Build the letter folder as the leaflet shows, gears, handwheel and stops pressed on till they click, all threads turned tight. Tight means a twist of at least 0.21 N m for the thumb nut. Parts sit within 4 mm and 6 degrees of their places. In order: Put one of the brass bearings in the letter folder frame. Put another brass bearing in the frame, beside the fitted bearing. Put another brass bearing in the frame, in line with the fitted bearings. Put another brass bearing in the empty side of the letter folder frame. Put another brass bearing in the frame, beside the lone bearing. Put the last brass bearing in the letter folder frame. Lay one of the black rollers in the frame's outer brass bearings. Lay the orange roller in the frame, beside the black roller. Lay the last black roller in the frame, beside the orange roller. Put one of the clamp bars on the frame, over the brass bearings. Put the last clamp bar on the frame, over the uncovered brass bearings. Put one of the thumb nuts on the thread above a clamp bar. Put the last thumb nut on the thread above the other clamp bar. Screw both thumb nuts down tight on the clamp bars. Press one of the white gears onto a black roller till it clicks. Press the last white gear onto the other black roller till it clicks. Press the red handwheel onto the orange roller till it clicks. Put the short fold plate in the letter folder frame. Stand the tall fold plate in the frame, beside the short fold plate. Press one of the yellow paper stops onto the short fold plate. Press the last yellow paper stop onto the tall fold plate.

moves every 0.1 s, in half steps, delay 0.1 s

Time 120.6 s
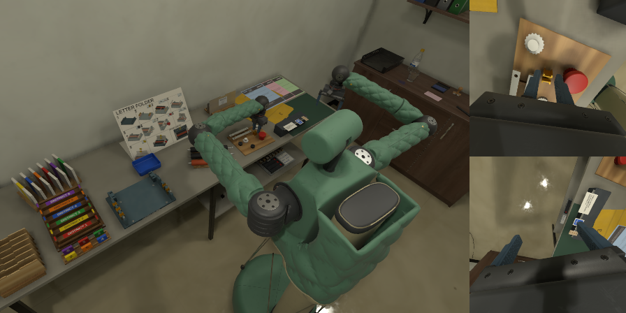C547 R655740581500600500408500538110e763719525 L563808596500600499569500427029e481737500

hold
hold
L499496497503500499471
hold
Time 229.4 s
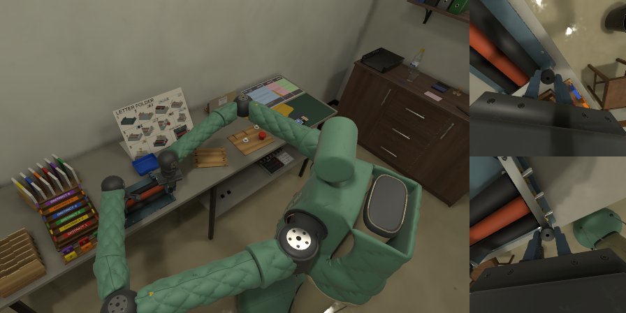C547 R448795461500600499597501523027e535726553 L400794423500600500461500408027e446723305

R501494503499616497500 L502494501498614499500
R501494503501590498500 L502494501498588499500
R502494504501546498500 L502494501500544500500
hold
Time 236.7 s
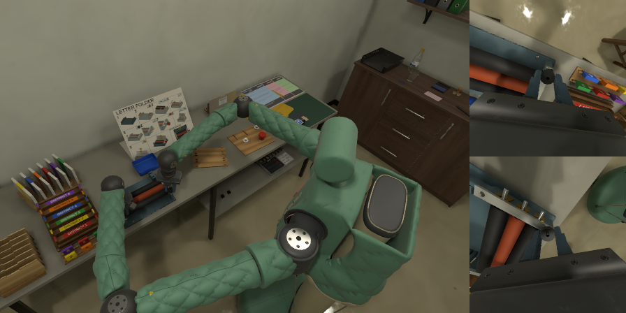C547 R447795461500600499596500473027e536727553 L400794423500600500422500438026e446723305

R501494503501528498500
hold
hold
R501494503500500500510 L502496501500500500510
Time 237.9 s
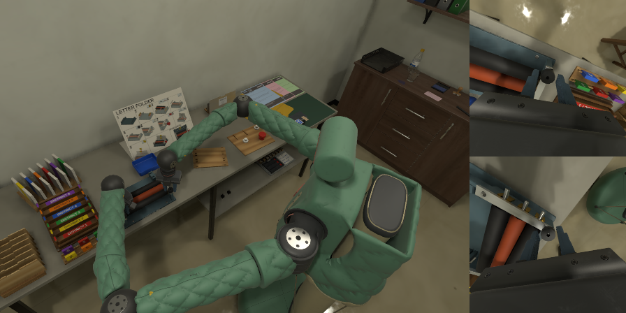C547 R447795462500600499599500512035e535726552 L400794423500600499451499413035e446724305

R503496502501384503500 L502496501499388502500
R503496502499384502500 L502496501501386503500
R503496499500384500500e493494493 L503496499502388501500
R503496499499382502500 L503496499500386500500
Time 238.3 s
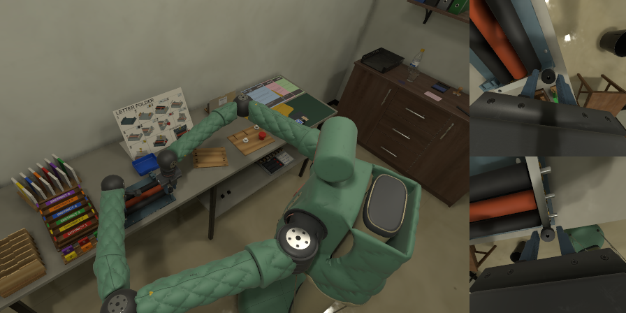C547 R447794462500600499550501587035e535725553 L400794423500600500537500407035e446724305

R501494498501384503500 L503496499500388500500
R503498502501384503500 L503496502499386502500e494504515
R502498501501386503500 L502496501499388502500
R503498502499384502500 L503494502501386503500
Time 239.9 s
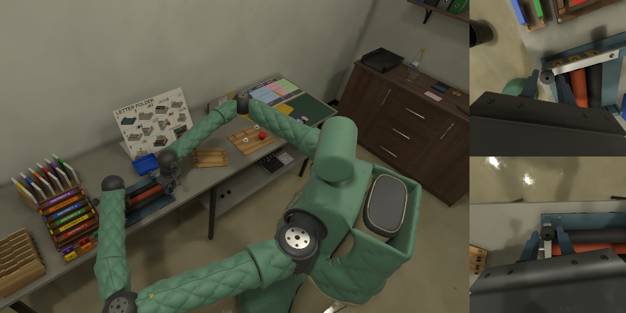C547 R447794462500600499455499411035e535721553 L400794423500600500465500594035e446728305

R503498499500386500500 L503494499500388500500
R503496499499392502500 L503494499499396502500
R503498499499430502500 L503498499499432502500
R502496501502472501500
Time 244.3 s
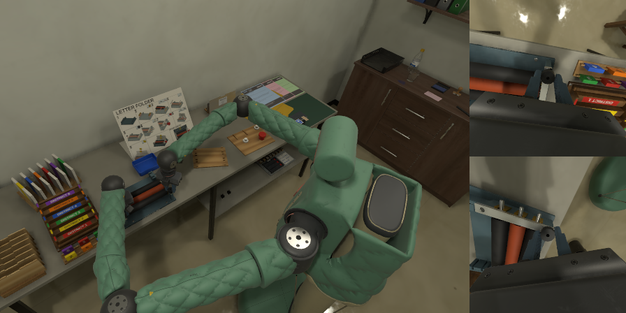C547 R448795462501600499593499464027e535726552 L400794423500600500416499446026e446724305

L502496501500504500500
R500496500499504502500
hold
hold
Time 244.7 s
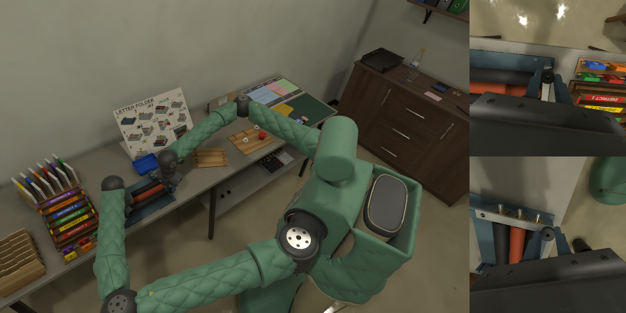C547 R448795462500600499593499463027e535726553 L400794423500600500416500446026e446724305

R500496500500502500510 L502496501500502500510
R500496500500502500509
hold
hold
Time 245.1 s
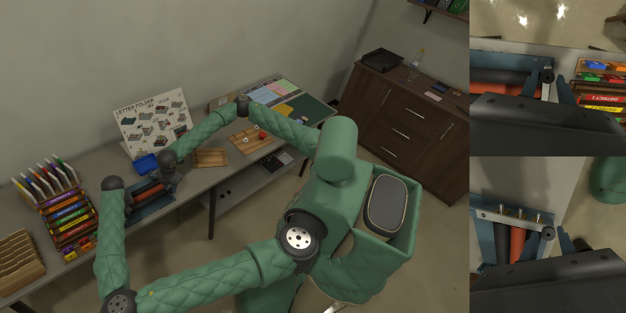C547 R447794462501600499592499462037e535726552 L400794423500600500415500447036e446724305

R504494501 L504494501
R504482501 L504482501
R505466503 L504468498
R512440511500496500500 L506442495500496500500
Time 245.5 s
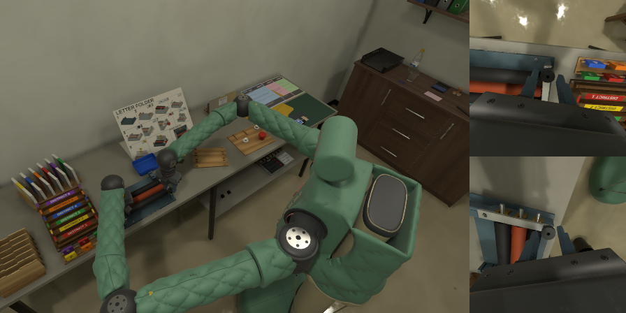C547 R447792462500600499592499462036e535725553 L400792423500600500415500447036e446723305

R525424524498492499493 L511420491500490500500e498472499
R545426548494486498500 L521402483500478500500
R563450570492482494500 L533400474498466499500
R575472586490478493500 L541402465500454500500
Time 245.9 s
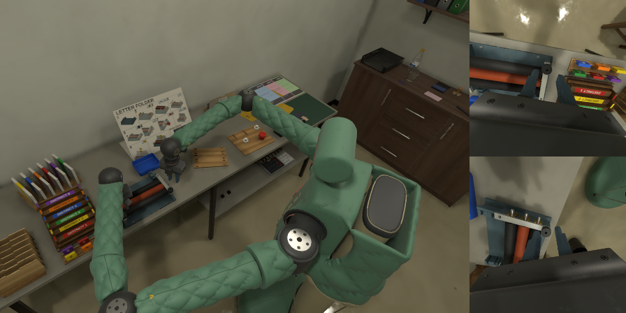C547 R455778471502600496595497470029e545720562 L404774419500600500424500435036e448716300

R576494587490476493500 L545410456500446500500
R575506588490476493500e586514562 L550418449498440499500
R576506587489476495500 L551422448498436499500e521476459
R576504587489478495500e590516553 L552424446498434499500
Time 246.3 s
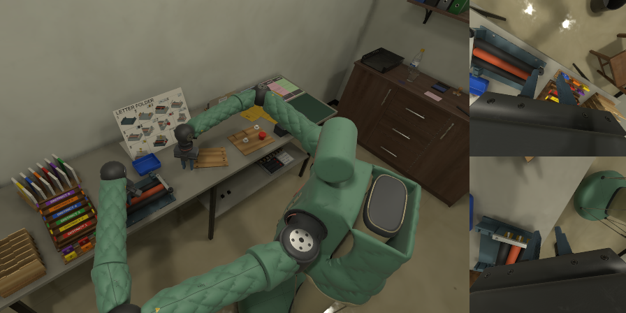C547 R473779491508599488599491490029e564721576 L415755408500600499463499407036e453711289

R578504588491478496500 L554420447500434500500e524476461
R578510588489476495500 L556428447498436499500e526486459
R575502588489476495500 L554422447498436499500e526476462
R578508591488476496500 L555434445498434499500
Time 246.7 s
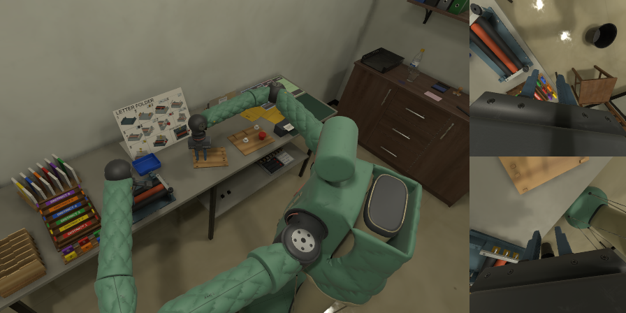C547 R486780507513598483599488505029e585723586 L424741398500600499503499400036e460706278

R577506589488476496500 L554446447500436500500
R577506589488478496500 L549480454500442500500
R576506587488478496500 L538514463498454499500
R578506591487478498500 L523532477498472499500
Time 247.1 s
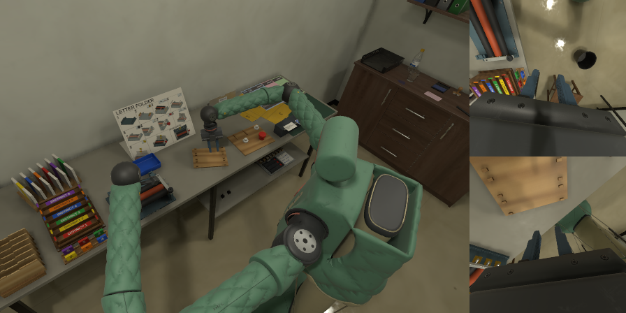C547 R502782526518596477597487522029e607726592 L434737388500600499542499409036e467707269

R577506589487478498500 L510528492
R577506592487476498500 L504518501500498500500
R576506587487476498500
R580506589486478500500e580496504
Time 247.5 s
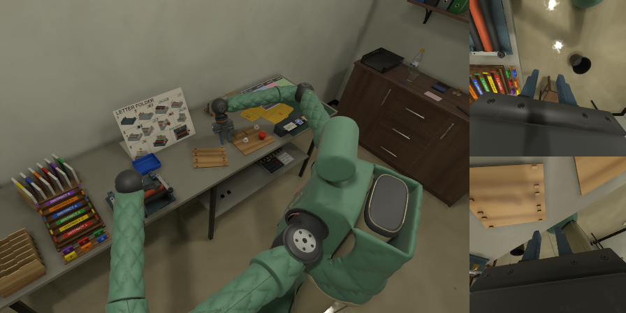C547 R520784546524592470591490541029e627727594 L435741387501600499547499412036e468708268

R580506589486478500500
R575504588487478501500
R576508587486478500500
R573520584486480500500
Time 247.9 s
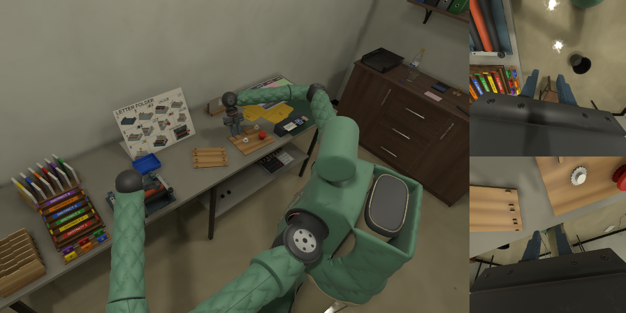C547 R533785562528590465584495554029e644726594 L435741387500600499547499412036e468708268

R571534580486482500500
R558554567489484502500
R543564547492488502500
R523558526
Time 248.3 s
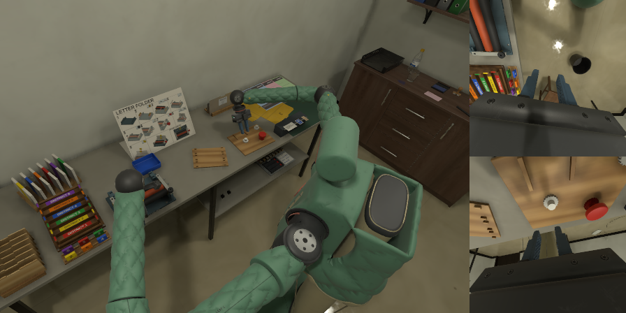C547 R545796576531586461578501563029e654729593 L435741387500600499547499412036e468708268

R509538508500496500500
R502518501
Re486496503
hold
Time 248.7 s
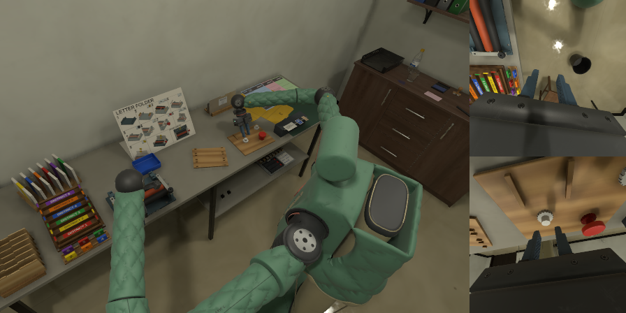C547 R547801578532586461577501564029e654730592 L435741387500600499547499412036e468708268

L502496497
hold
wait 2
R499498497 L501500496
R498498496
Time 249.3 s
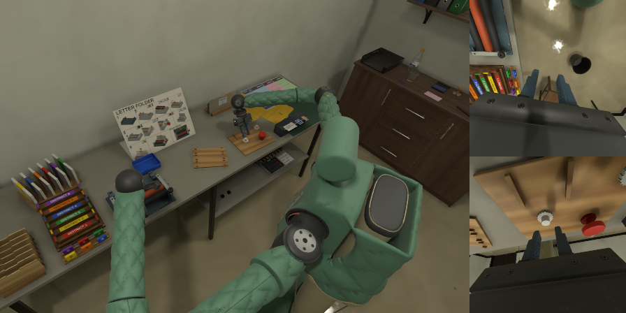C547 R546801578532586461576501564029e653729593 L435741387500600499547499412036e468708268

hold
hold
hold
R505502496500502500500
R506510495
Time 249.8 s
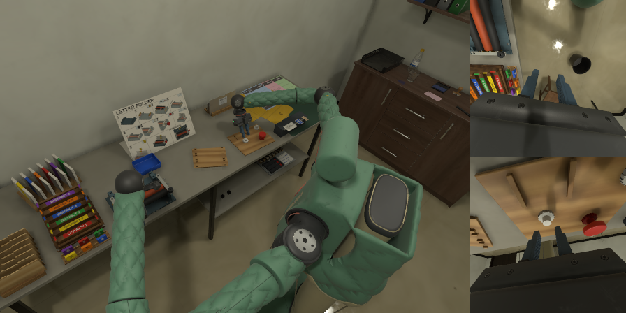C547 R546802577532586461577501564029e653729593 L435741387500600499547499412036e468709267

R506522495
R504530498
R503528499
R501520498
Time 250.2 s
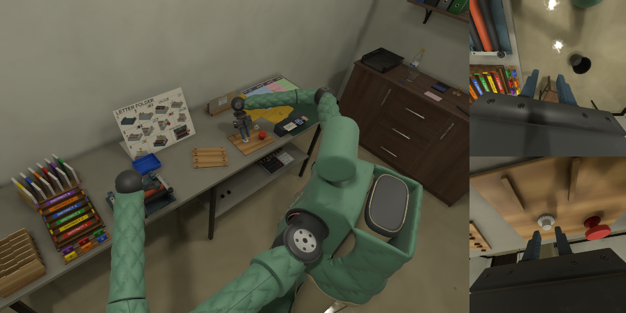C547 R547807577532586461577501564029e653731592 L435741387500600499547499412036e468709267

hold
hold
hold
R501498498500500500471
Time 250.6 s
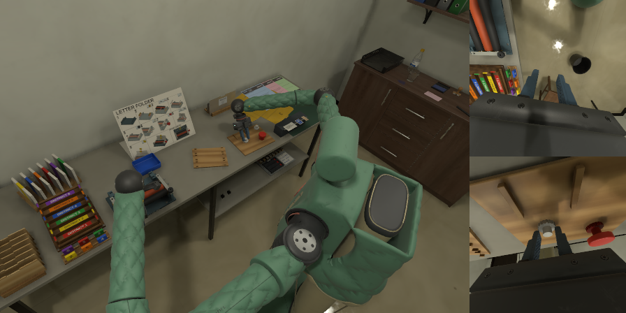C547 R547809577532586461577501564029e653731592 L435741387500600499547499412036e468709267

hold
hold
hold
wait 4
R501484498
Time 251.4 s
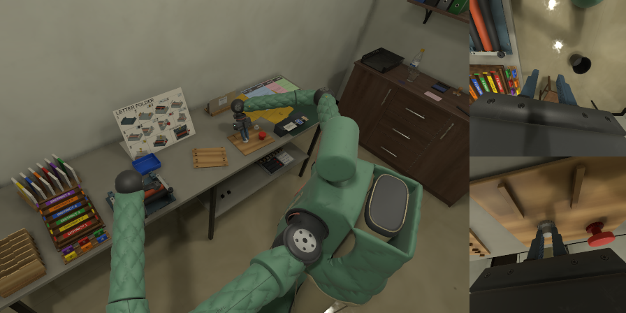C547 R547809577532586461577501564016e653731592 L435741387500600499547499412036e468709267

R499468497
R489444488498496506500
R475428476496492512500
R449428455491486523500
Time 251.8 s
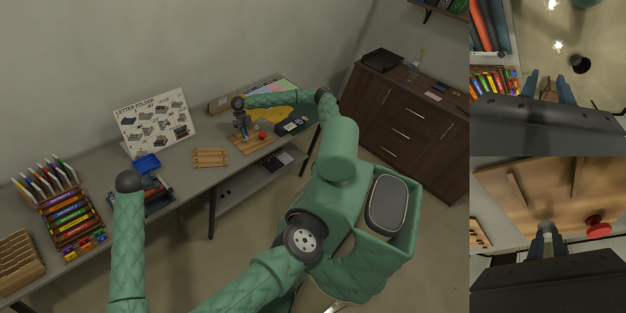C547 R544799575529587461575504566017e653729593 L435741387500600499547499412036e469709267

R426442434488478535500
R413466423486472541500
R406482418485472546500e446512504
R404494417487472547500e444518503
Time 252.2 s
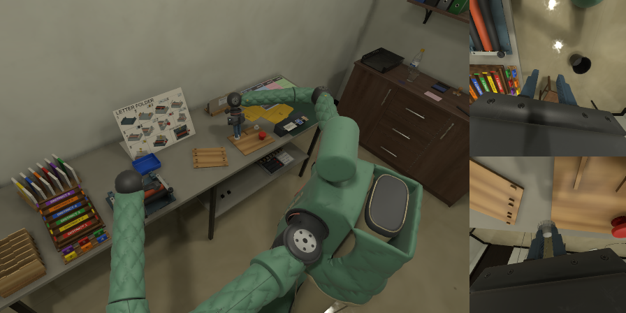C547 R527792560513589456557529576016e646730593 L435741387500600499547499412036e468708267

R406494418490472549500e443518502
R404494414492470550500
R405492420495472550500
R403494416496472551500
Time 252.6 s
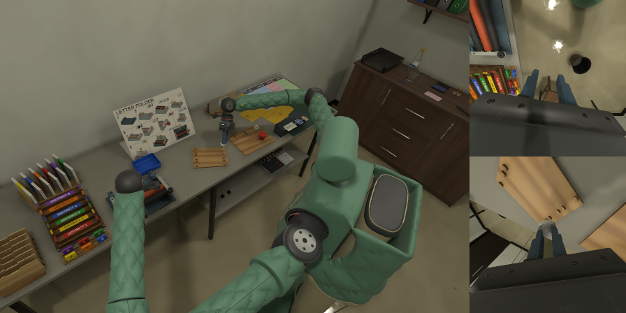C547 R504790541489587451522550584016e636734594 L435741387500600499547499412036e469708267

R404494417499472550500
R406494418502474550500
R403494419504474551500e429536490
R403494419504474551500e424538487
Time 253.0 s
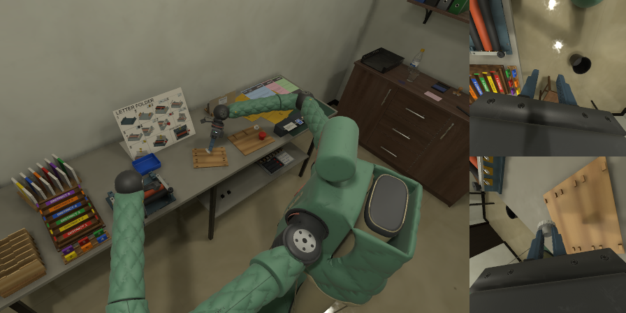C547 R487790526472581449492551586016e623741592 L435741387500600499547499412036e469708267

R405492420505476552500e428540484
R406492418508476552500e426546480
R404490417510478553500e421544477
R404492417510478553500
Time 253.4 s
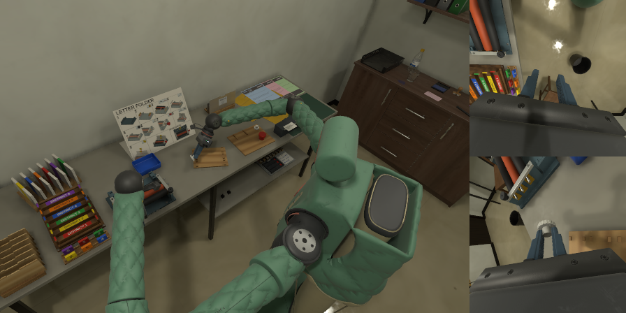C547 R467788509454571446461538584016e608749589 L434741387500600499547499412036e469708267

R406494421512480552500
R408508422515482552500
R413522425515484549500
R432544441512488540500
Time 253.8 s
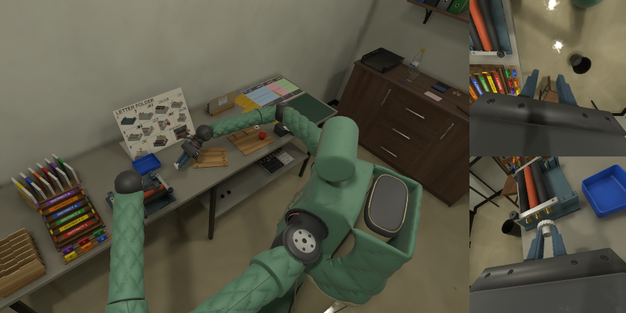C547 R446791491438555445439510578016e593759582 L434742387501600499547499412036e469708267

R452560460508492530500e458554466
R476556481506498516500
R493538493503500507500
R500518500
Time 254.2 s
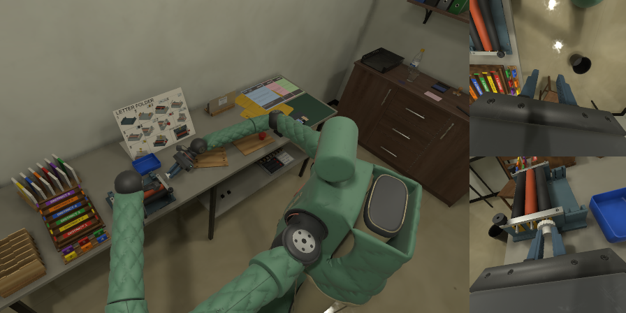C547 R441800487434551445436501577016e589766578 L434741387501600499547499411036e468708267

L503496499
R503498499
hold
hold
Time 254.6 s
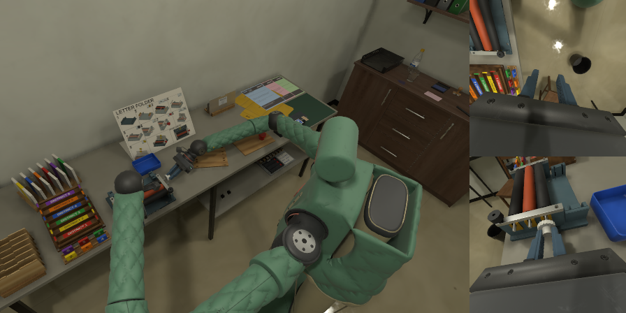C547 R441801487434551445436501577016e588767577 L434741386501600499547499412036e469708267

R498498499
R493500495502498501500
R490498493
R493498493
R496496495
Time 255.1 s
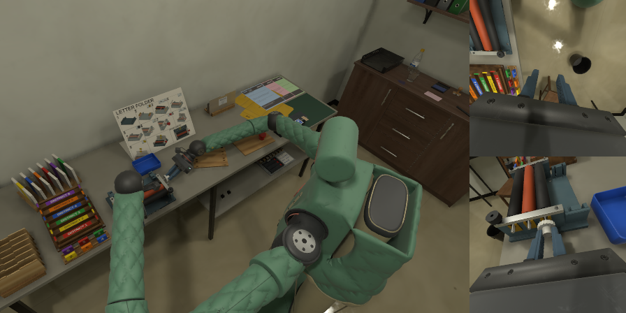C547 R439802486434551445436500577016e586767577 L434741387501600499547499412036e469708267

hold
hold
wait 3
R504498501
hold
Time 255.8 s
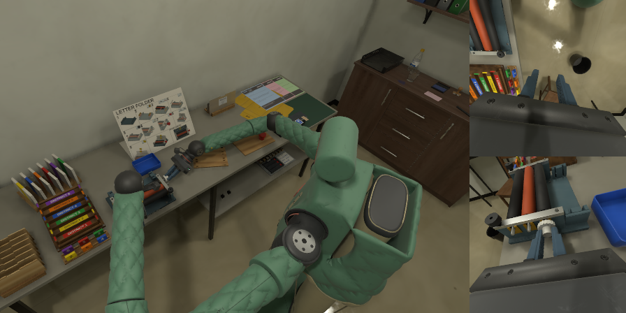C547 R438802486434551445436500577016e586767576 L434741387500600499547499412036e469708267

hold
R504496501
hold
R503496499
R499496494
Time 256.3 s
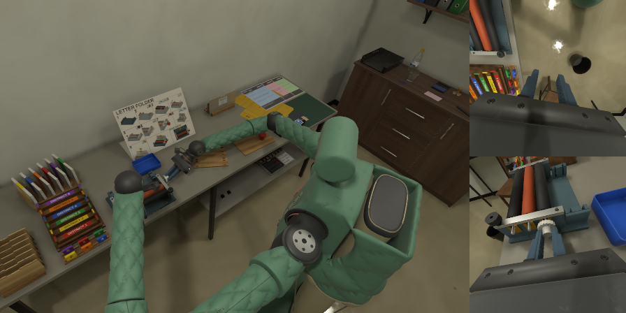C547 R439802486434551445436500577016e586767576 L434741387500600499547499412036e469708267

R492496490
R487498486
R484498484
R486496485
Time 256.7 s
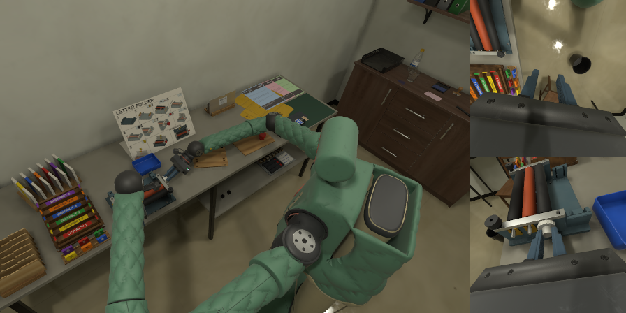C547 R437802484434551445436500577016e584768575 L434741387500600499547499412036e468708267

R483496483
R484496481
hold
hold
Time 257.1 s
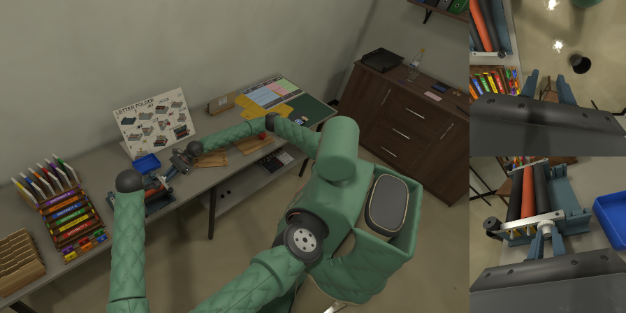C547 R436802485435552445436500577016e583768575 L435741387500600499546499411036e468708268

R490496486
R494496488
R501496496
R507496500
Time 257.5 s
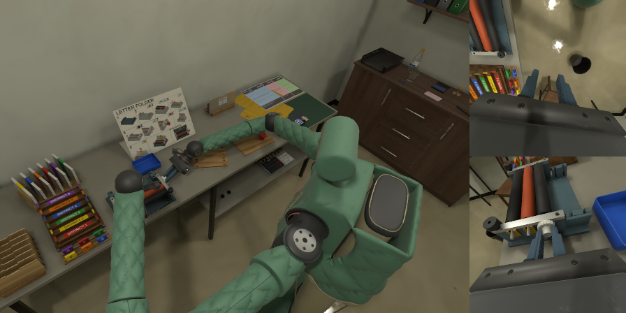C547 R436802484435552445436500577016e583768575 L434741387500600499547499412036e469708267

R511496502
R513496506
hold
hold
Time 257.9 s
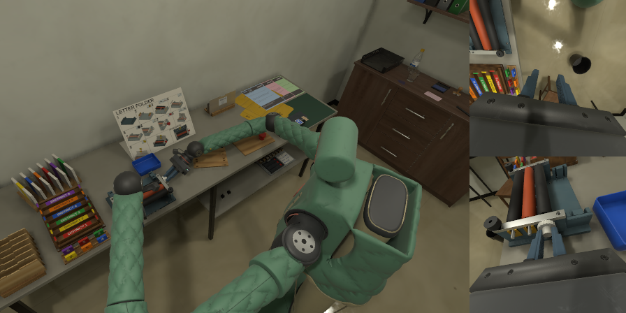C547 R437802485434551445436500577016e585768576 L434742386501600499547499412036e469708267

hold
hold
R508496503500500500510
hold
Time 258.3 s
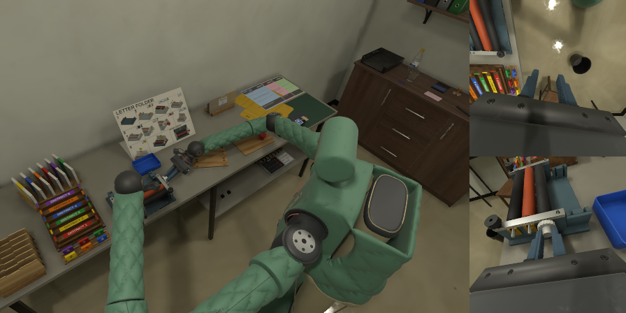C547 R437802485434551445436500577020e585768576 L434741386501600499547499412036e469708267

hold
hold
R502496501
R505486503
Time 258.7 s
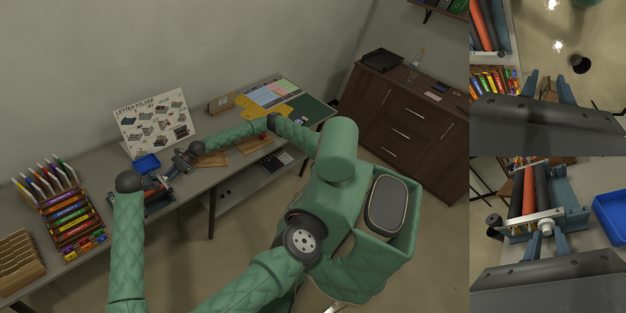C547 R438802486434551445436500577026e586768576 L435741387500600499547499411036e469708267

R510470507
R515442510e499470512
R520420514502500497503
R536416532508500491500
